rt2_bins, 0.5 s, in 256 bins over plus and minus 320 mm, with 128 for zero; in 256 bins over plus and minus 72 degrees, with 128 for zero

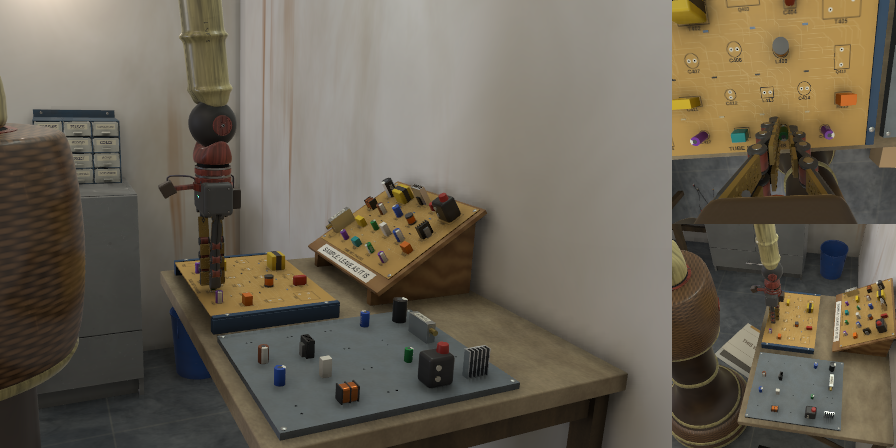R 432 -40 48, 0 0 -100, -33 -94 0, 10. Camera -152 -984 412, 67 71 -23, 73 -68 4

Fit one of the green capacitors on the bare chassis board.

0 128 128 126 128 128 128 255
